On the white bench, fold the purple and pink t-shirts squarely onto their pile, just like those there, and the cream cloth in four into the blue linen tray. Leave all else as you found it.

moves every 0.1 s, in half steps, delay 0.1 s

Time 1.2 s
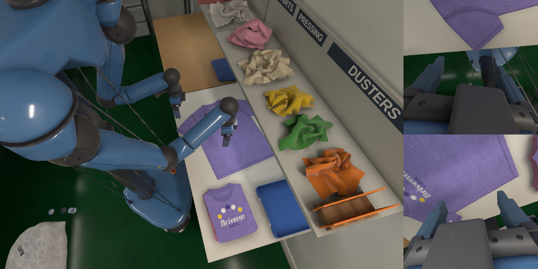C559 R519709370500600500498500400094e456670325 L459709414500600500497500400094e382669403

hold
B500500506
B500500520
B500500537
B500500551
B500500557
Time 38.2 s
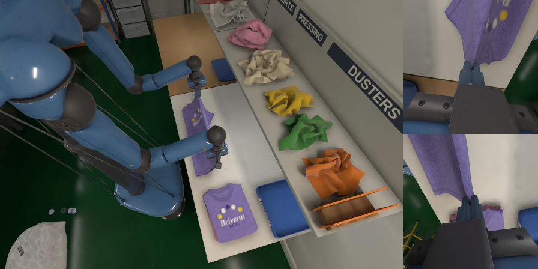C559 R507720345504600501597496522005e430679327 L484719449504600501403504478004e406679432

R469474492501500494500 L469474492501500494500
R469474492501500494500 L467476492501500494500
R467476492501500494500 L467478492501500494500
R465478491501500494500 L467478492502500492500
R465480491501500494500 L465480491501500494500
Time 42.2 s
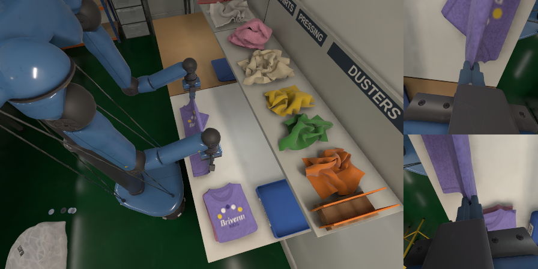C559 R500723343498600500598502522005e424680326 L477723447498600500402498478004e401679431

R523526506498500508500 L525526506498500508500
R525526506498500508500 L525526506498500508500
R525528506498500508500 L525526506498500508500
R525528506498500508500 L523526506498500508500
R526526504498500508500 L523528506498500508500
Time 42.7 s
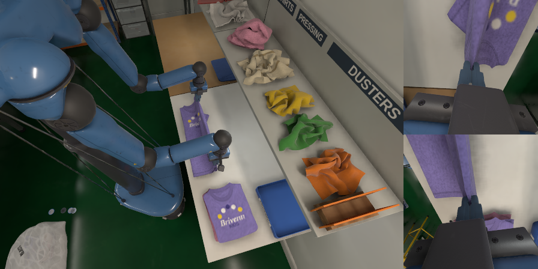C559 R507731345490599498597511522005e434678328 L484730449490600498403490478004e411678433

R526526504498500508500 L525528506498500508500
R523526506498500508500 L525526506498500508500
R525526506499500506500 L525526506498500508500
R525528506499500506500 L523526506498500508500
R523528506498500508500 L523528506498500508500
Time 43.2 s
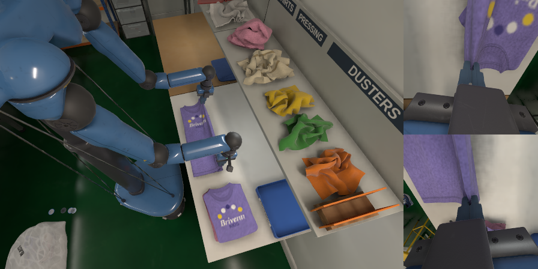C559 R515739346482598497596518521005e446674331 L491738450482598497404482478004e423674436

R523528506498498508500 L523528506498500508500
R523528506499498506500 L523528506499500506500
R521526505499500504500 L521526505499500504500
R517522504499502504500 L519522505499500504500
R514518503 L514518503499500504500
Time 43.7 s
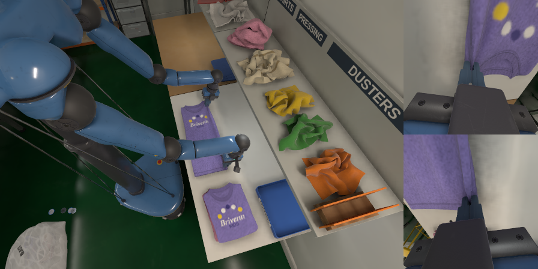C559 R521747348476597495594525522005e459668334 L498746452476597495405475479004e436667438

R510512502500500502500 L510512502
R504506501
R502500500 L500500500
hold
hold
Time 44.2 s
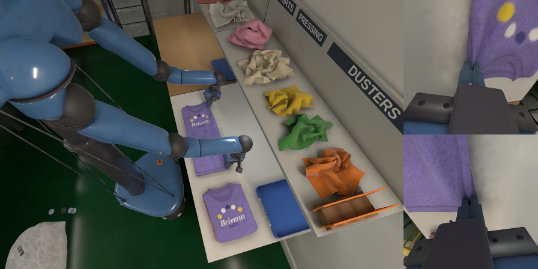C559 R523749348474596495594526521005e465664335 L500749452475597495406474479004e441664440

hold
hold
R500500500500500500515 L500500500500500502516
hold
hold
hold
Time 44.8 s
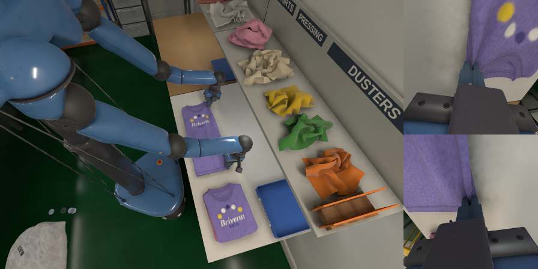C559 R523749348474596495594526521005e465664335 L500749452474596495406474479004e442663440

hold
hold
hold
hold
R506476501 L506476501
R512454503 L512454503500498498500
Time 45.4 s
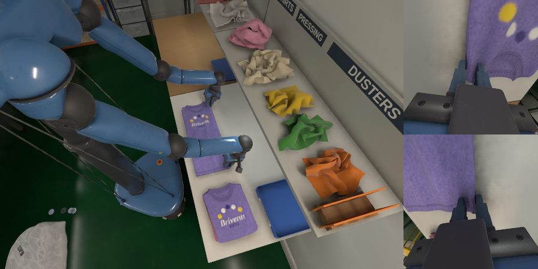C559 R523748348474596495594527521020e465664335 L500748452474596495406473479020e442663440

R507450504501502496500 L510454502503492497500
R496456507500506492504 L501464502505482495504
R482464516500508490500 L496474501506474493500
R468470523501510488506 L491482502506470491506
R455478530501512488500 L491488502508468492500
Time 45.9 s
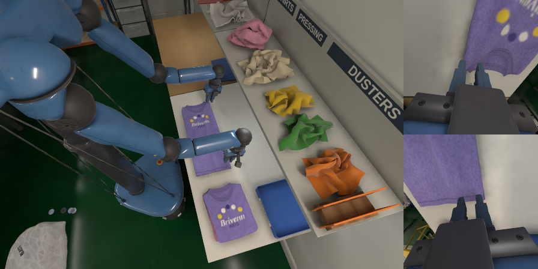C559 R522736351480598496597520517020e458668334 L501738453480598495409479463020e437667439

R450482535501512488509 L489490503508468492509
R452486537501510488500 L487494503508470492500
R455490540503510488500 L489496503506470491500
R459496539502510490500 L491496502506468493500
R466498537501510494503 L493498502505466495503
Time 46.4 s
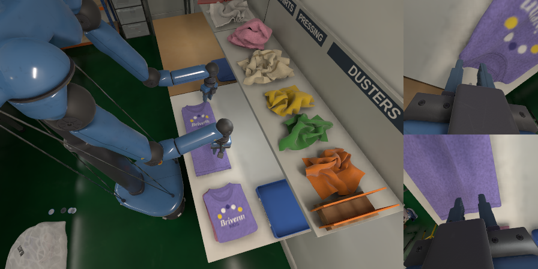C559 R509732362492600499599508507029e441676333 L498736454489599497423490436029e427672437

R470500536501510496500 L493498502505468497500
R473500534500510498500 L495498503502468499500
R473500534502508500500 L495498503502466500500
R475500535502508500500 L493498504502466500500
R475500535502510499500 L493498504502466499500
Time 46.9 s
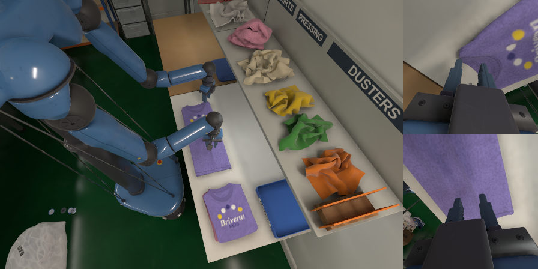C559 R501732372495600500600505498032e434677334 L497735454492600498448494415032e424673437

R475498535502510499503 L493498502502466499503
R472498536502508499500 L495498503500468498500
R474500537502508500504 L495498503500468498504
R475502535500510500500 L495500505502466500500
R476500537500510498500 L495500505502466500500
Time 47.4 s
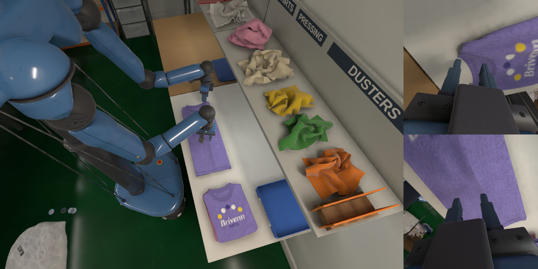C559 R495732381496600502599504490036e431678335 L495735455494600497474495403036e421674437

R476500537502508499500 L495498503502466499500
R476500537502508499500 L493498502502466499500
R474500537502508500500 L495498503502468500500
R476500537502508500503 L495498503502468500503
R478500538502510499500 L495500505502466499500
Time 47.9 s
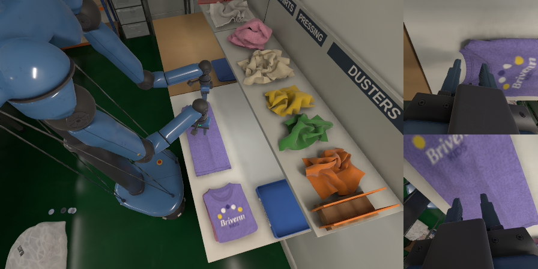C559 R488732393498600503598503480036e430678337 L494735456495600497510498401036e419675437

R480500538502510499505 L495500505502466499504
R480500538502508499500 L495498503500466498500
R478500538500508500500 L495498503500468500503
R480500538500510500500 L495500505502468500500
R482502539502510499500 L497500505502466499500
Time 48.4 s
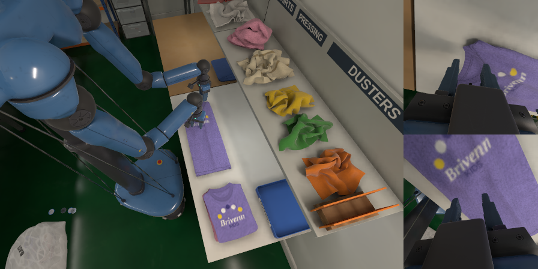C559 R482732403499600504596502472041e430677341 L492735457497600497542499409041e417676437

R482502541502508499500 L497500503502466499500
R482502541502508499503 L497498503502466500500
R484500541502508499500 L497498503502466500500
R484502539502508500500 L497498505502468499503
R485502542502510500500 L497500505502468499500
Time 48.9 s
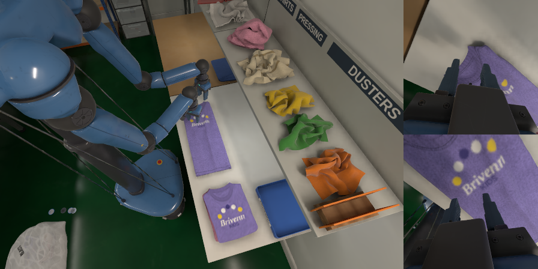C559 R478733415501600506593501464044e430676346 L491734459498600499569500428041e416676436

R485502542500510498500 L497500503500466498504
R486502538500508498500 L499500504500470498500
R489502534502506499500 L499500504502474500500
R493502527502506500500 L500498502502478500500
R496500517 L500498502500484500500
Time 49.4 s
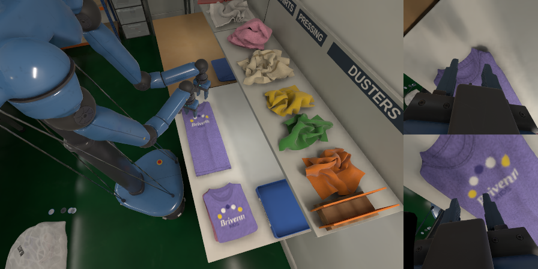C559 R474734425503600506590500456044e432674352 L491734460499600500587501450045e415676436

R498500510500502500500
R499500504
hold
hold
B499501498
B498504491
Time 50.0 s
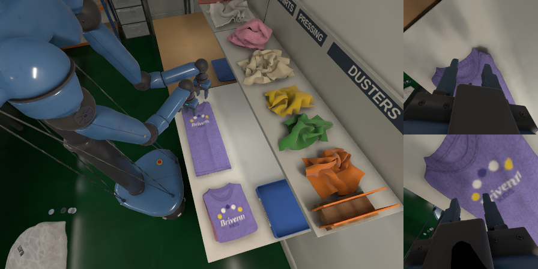C559 R474734427502600506589501455044e432673354 L491734460499600500589501455045e415676436

B497509480
B495513469
B493517460
B492521452
B491524444
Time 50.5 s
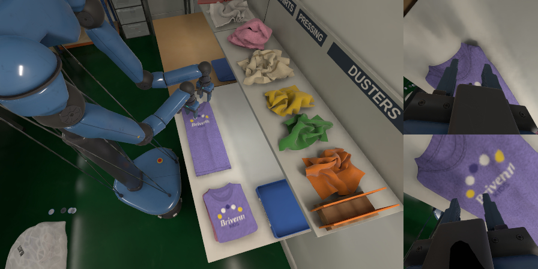C559 R476734423503600506584501445044e427673355 L496734454499600500584501445045e417676438

B490527437
B489530431
L500500500 B489532426
B488532424
B488533423
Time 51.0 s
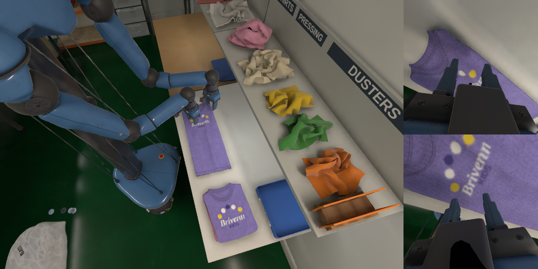C559 R477734413504600505569501428044e414673359 L504734439499600500569501427045e425676442

B488534422
B489533423
B489531427
B489529431
B490527437
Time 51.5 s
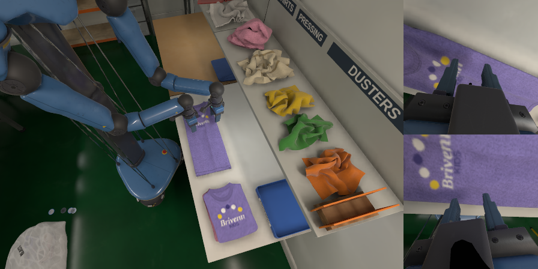C559 R476734400506600503542501409044e399673367 L510734415499600500542501409045e434676444

B491524444
B492521451
B493517460
B495513470
B497508480
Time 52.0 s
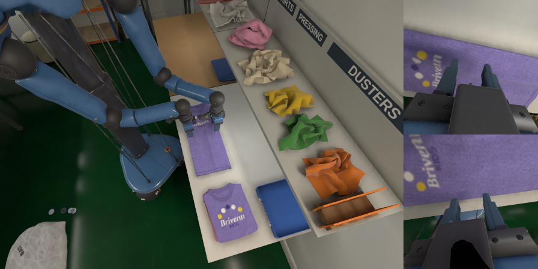C559 R473734393506600502525501403044e391673376 L509734402499600500525501403045e441676443

B499504490
hold
hold
hold
hold
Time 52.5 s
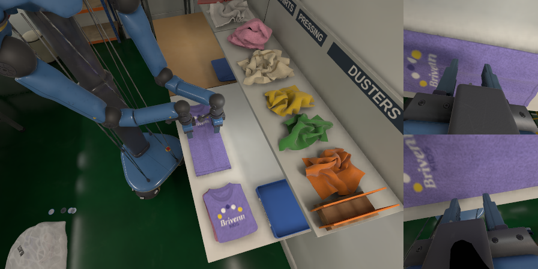C559 R473734391506600502522501402044e390673377 L509734399499600501521501402045e443676443

R501510504 L501510504
R503522505 L500522506
R503534505 L502534509500498500500
R504542507500498502500 L501542511
R504544509 L501542511
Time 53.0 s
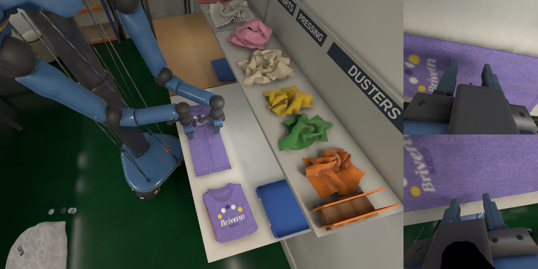C559 R473740392506600502522501402044e391672378 L509740401499600501522501402045e442676443

R504538509 L501536511498498500500
R502528507498500500500 L502528509
R501520504 L500520506
L500510502500500498500
hold
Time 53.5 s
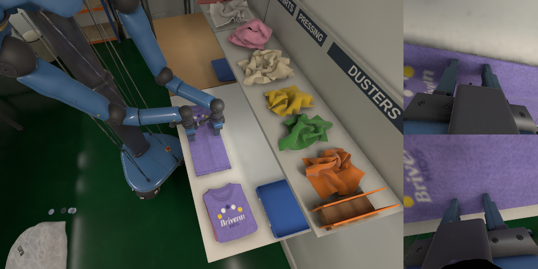C559 R474748394505600501523500403044e395671379 L510748403499600500523500403045e443676444

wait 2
R500500500
hold
R500502500 L500500500
R500504500 L500502500
R500506500 L500504500
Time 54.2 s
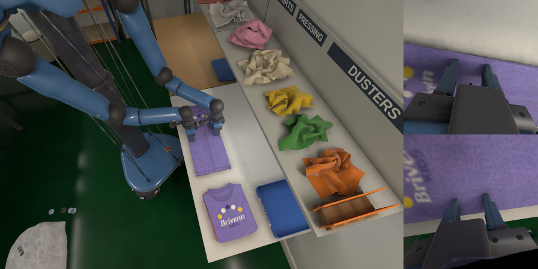C559 R474749394505600501523500403044e395670379 L510749403500600500523500403045e442677444

R500506500
R500506500
R500506500500500500495 L500502500500500500493
hold
L500502500
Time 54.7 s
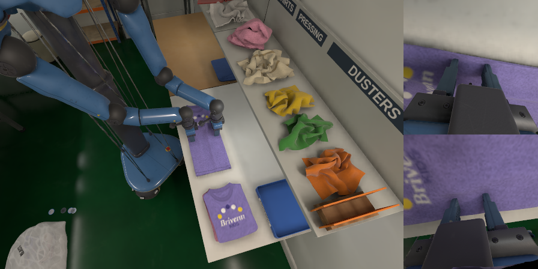C559 R474750394506600501523500403044e396670379 L509750403500600500523500403044e443676444

R498506500 L502504500
hold
L500502500
R498506500500500502494 L500502500500500500495
hold
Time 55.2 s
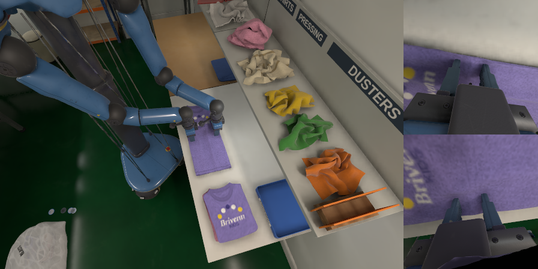C559 R474750394506600501523500403034e396670379 L510750403500600500523500403033e443676444

R498506500500500500494 L500504500500500500494
hold
hold
hold
R498508500500500500494 L500504500500500500494
hold
